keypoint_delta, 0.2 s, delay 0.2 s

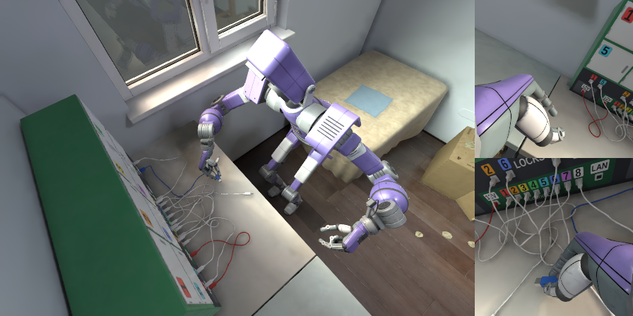R -173 954 517, 56 68 -47, -82 40 -41, 4, tips 15 32 124, 16 57 126, 7 45 65, -10 42 58. L 243 843 202, -79 54 28, 33 0 94, 12, tips 15 -27 124, 15 -66 126, 7 -43 74, -10 -40 66. Base. Camera 1006, -6 84 54, 100 7 0

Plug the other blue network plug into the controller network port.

R497499519478496470484497484t501508498i501492497m500500500r500500500 L500500500501500504498500496t500500501i500500500m500500500r500501500 B500500500
